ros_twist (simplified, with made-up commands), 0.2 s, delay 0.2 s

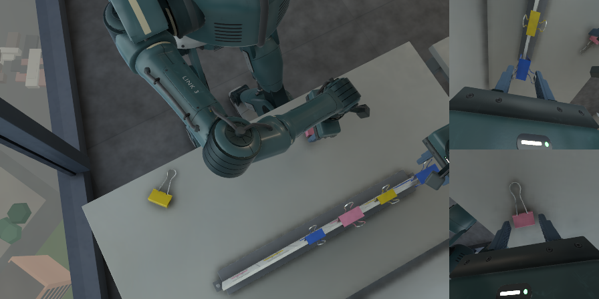R 331 74 23, -4 -10 -99, 96 -29 -1, 58. L 561 181 211, 10 0 -100, -100 1 -10, 43. Base. Camera 495 -271 1003, -21 12 -97, 47 88 1

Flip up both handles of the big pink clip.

right_twist: {linear: {x: 0.002, y: 0.002, z: -0.002}, angular: {x: 0.00, y: 0.00, z: 0.00}}
right_gripper: {position: 0.058}
left_twist: {linear: {x: 0.007, y: 0.003, z: -0.092}, angular: {x: 0.00, y: 0.00, z: 0.00}}
left_gripper: {position: 0.035}
cmd_vel: {linear: {x: 0.000, y: 0.000}, angular: {z: 0.00}}
